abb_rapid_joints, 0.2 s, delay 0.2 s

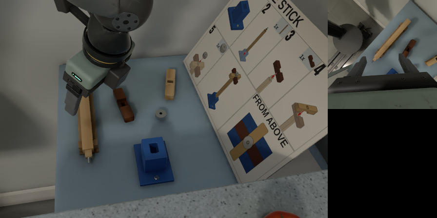R joints -17 35 -1 99 22 60 46, 492 200 165, -27 25 -93, 68 73 0, 83. Torso joints 513. Camera 517 -213 574, 18 64 -75, 98 -21 6
MoveAbsJ [-16.6,34.5,-1.0,99.4,21.8,59.7,45.5], vmax, fine, tool0;
g_MoveTo 83.1;
Set_torso [513.5];

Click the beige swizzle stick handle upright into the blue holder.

MoveAbsJ [-14.3,37.3,2.1,103.1,34.9,53.3,50.1], vmax, fine, tool0;
g_MoveTo 75.0;
